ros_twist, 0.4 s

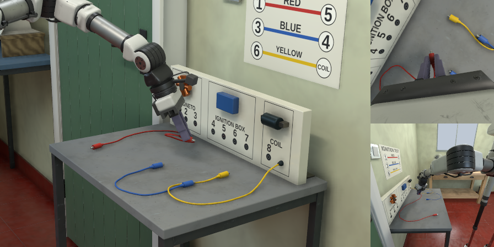R 774 -196 878, 32 -30 -90, -68 -74 0, 12. Base. Camera -94 -1470 1405, 54 79 -31, 83 -56 2

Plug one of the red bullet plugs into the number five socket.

twist: {linear: {x: 0.128, y: 0.054, z: -0.042}, angular: {x: -0.17, y: -0.43, z: 1.46}}
gripper: {position: 0.000}
cmd_vel: {linear: {x: 0.000, y: 0.000}, angular: {z: 0.000}}
